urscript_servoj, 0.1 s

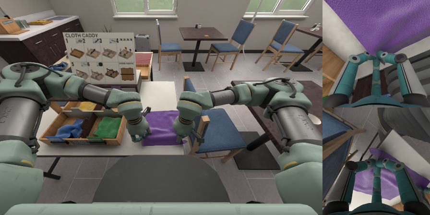R joints 86 30 -97 129 -131 102 152, 359 -96 33, 0 0 -100, -9 100 0, 0, tips 0 -10 144, 5 5 143, -5 6 143. L joints 95 30 -109 130 -123 86 -15, 359 98 33, 0 -4 -100, 0 -100 4, 0, tips 0 10 145, 4 -4 143, -6 -3 143. Torso joints 352. Base. Head 0 48. Camera 105 0 535, 67 0 -75, 0 -100 0
servoj([1.5031, 0.5280, -1.6993, 2.2528, -2.2815, 1.7846, 2.6566]) # right
rq_move(254) # right
set_thumb([0.000, -0.010, 0.144]) # right
set_index([0.005, 0.005, 0.143]) # right
set_middle([-0.005, 0.006, 0.143]) # right
servoj([1.6636, 0.5252, -1.8984, 2.2666, -2.1439, 1.5054, -0.2557]) # left
rq_move(255) # left
set_thumb([0.000, 0.010, 0.145]) # left
set_index([0.004, -0.004, 0.143]) # left
set_middle([-0.006, -0.003, 0.143]) # left
set_torso([0.352])
set_base([0.000, 0.000, 0.0000])
set_head([0.0000, 0.8373])

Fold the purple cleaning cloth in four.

servoj([1.4821, 0.5272, -1.7103, 2.3008, -2.3132, 1.7947, 2.7043]) # right
rq_move(242) # right
set_thumb([0.000, 0.005, 0.136]) # right
set_index([-0.013, -0.007, 0.129]) # right
set_middle([0.013, -0.007, 0.128]) # right
servoj([1.6448, 0.5231, -1.9097, 2.3143, -2.1832, 1.5139, -0.2004]) # left
rq_move(239) # left
set_thumb([0.000, -0.008, 0.134]) # left
set_index([-0.013, 0.007, 0.129]) # left
set_middle([0.013, 0.007, 0.129]) # left
set_base([0.000, 0.000, -0.0001])
